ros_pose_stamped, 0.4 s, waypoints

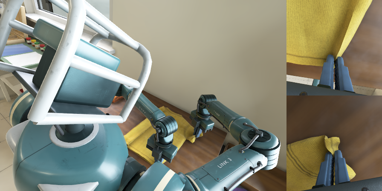R 560 -183 26, 4 -6 -100, -46 -89 3, 5. L 295 -118 18, 0 -4 -100, 1 -100 4, 5. Base. Camera -100 -248 614, 70 45 -56, 60 -79 12
right_pose: {position: {x: 0.5601, y: -0.1828, z: 0.0265}, orientation: {x: 0.971, y: -0.236, z: 0.028, w: 0.025}}
right_gripper: {position: 0.0046}
left_pose: {position: {x: 0.2954, y: -0.1183, z: 0.0177}, orientation: {x: 1.000, y: 0.006, z: 0.002, w: 0.021}}
left_gripper: {position: 0.0048}
base: {forward: 0.0000, left: 0.0000, turn_left: 0.000}

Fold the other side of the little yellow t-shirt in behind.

right_pose: {position: {x: 0.5590, y: -0.1648, z: 0.0565}, orientation: {x: 0.979, y: -0.168, z: 0.089, w: 0.069}}
right_gripper: {position: 0.0061}
left_pose: {position: {x: 0.2950, y: -0.1111, z: 0.0297}, orientation: {x: 0.997, y: 0.005, z: 0.002, w: 0.075}}
left_gripper: {position: 0.0053}
base: {forward: -0.0003, left: -0.0002, turn_left: 0.000}
